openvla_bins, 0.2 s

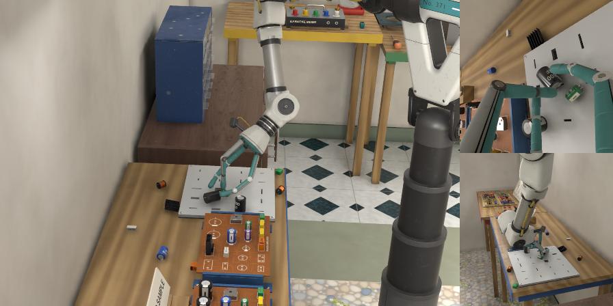R -42 89 1987, -66 74 -11, 50 55 67, 48, tips 0 29 180, 27 15 200, -27 15 200. Base. Camera 1033, 2 -89 -45

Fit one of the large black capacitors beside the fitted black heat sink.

127 128 127 128 128 128 70 128 128 128 128 128 128 128 128 128 128 128 128
